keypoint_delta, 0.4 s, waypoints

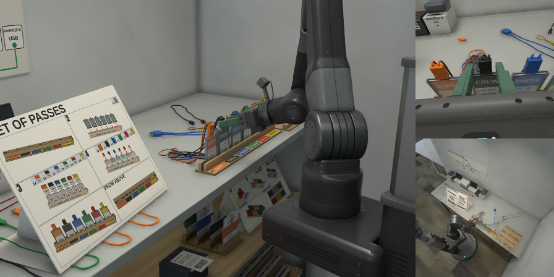R 55 393 1377, -81 32 48, 51 0 86, 34. Base. Camera 1413, 0 31 95, 100 0 0

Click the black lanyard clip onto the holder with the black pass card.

R494492504505516498506516498 B500500500
